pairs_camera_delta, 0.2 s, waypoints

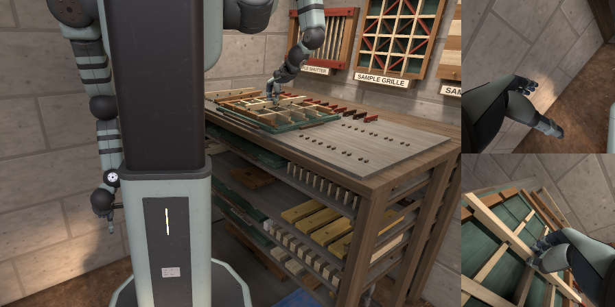R 161 -198 1099, -2 90 43, -50 -38 78, 5, tips 13 30 104, 21 47 106, 6 49 105, -8 36 47. L -442 251 1047, -6 89 46, 50 43 -76, 81, tips 13 10 103, 18 -89 104, 3 -89 105, -11 -90 102. Base. Camera 1150, 3 -92 -40

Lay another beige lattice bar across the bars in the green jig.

R: position x=+0 y=+3 z=+2 rotation rx=-0.2 ry=+0.3 rz=-0.7 grip=-5 thumb thumb_x=+3 thumb_y=+14 thumb_z=-5 index index_x=-3 index_y=-8 index_z=-3 middle middle_x=-1 middle_y=-5 middle_z=-2 ring ring_x=+0 ring_y=+0 ring_z=+0 | L: position x=-1 y=+0 z=+0 | base forward=+0 left=+0 turn_left=+0.0
